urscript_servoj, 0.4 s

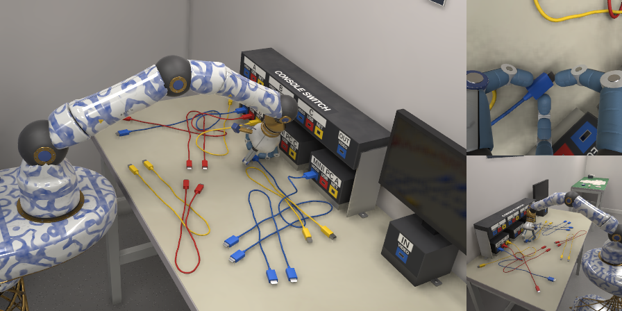R joints 10 58 2 61 29 70 -53, 656 34 7, -1 50 -87, 85 47 25, 30, tips 0 -23 132, 20 12 133, -20 11 133. Torso joints 499. Base. Camera -122 -1173 909, 43 73 -53, 88 -47 7
servoj([0.1712, 1.0099, 0.0422, 1.0571, 0.5091, 1.2202, -0.9216])
rq_move(201)
set_thumb([0.000, -0.023, 0.132])
set_index([0.020, 0.012, 0.133])
set_middle([-0.020, 0.011, 0.133])
set_torso([0.499])
set_base([0.000, 0.000, 0.0000])

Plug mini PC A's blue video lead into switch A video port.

servoj([0.1810, 1.0217, 0.0416, 1.0420, 0.5066, 1.2284, -0.9280])
rq_move(200)
set_thumb([0.000, -0.024, 0.132])
set_index([0.020, 0.011, 0.133])
set_middle([-0.020, 0.012, 0.133])
set_base([0.000, 0.000, 0.0002])
